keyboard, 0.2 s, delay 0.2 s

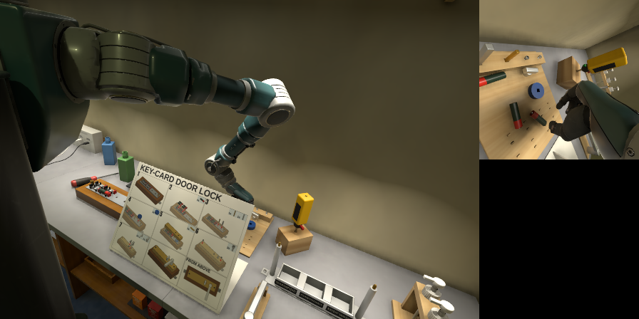R 68 560 683, 0 94 -35, 100 -1 -2, 15, tips 15 26 124, 15 68 125, 6 43 74, -10 40 66, -21 39 60. Base. Camera 637, 5 42 90, 99 -11 0

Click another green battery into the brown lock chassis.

-
